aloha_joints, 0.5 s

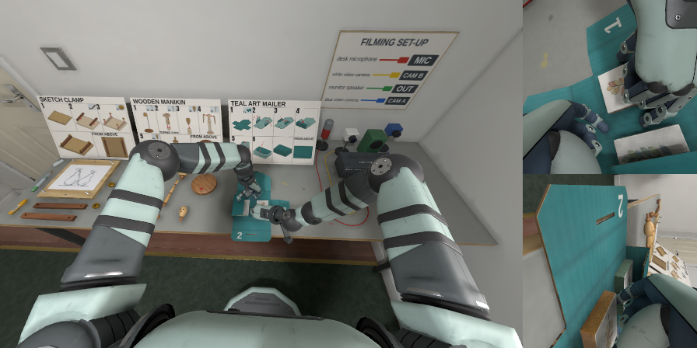R joints 98 11 31 109 -17 35 -125, 465 21 8, 64 2 -77, -2 100 1, 49, tips 7 -2 104, 9 82 105, 5 36 62, -8 34 54. L joints 99 10 54 75 51 -16 -78, 503 85 24, -27 42 -87, -46 73 50, 41, tips 14 -2 98, 12 -73 99, 5 -37 62, -8 -34 56. Torso joints 734. Base. Camera 127 3 665, 63 3 -78, 5 -100 0
[1.726, 0.167, 0.934, 1.312, 0.885, -0.276, -1.361, 0.51, 0.014, -0.002, 0.098, 0.012, -0.073, 0.099, 0.005, -0.037, 0.062, -0.008, -0.034, 0.056, 1.708, 0.191, 0.544, 1.895, -0.297, 0.608, -2.189, 0.60, 0.007, -0.002, 0.104, 0.009, 0.082, 0.105, 0.005, 0.036, 0.062, -0.008, 0.034, 0.054, 0.734, 0.000, 0.000, 0.000]

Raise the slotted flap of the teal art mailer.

[1.716, 0.163, 0.926, 1.306, 0.885, -0.276, -1.364, 0.53, 0.012, -0.003, 0.099, 0.013, -0.081, 0.100, 0.005, -0.037, 0.062, -0.008, -0.034, 0.056, 1.764, 0.187, 0.561, 1.996, -0.254, 0.668, -2.152, 0.59, 0.013, -0.002, 0.105, 0.012, 0.080, 0.106, 0.005, 0.036, 0.062, -0.008, 0.034, 0.054, 0.733, 0.000, 0.000, 0.000]
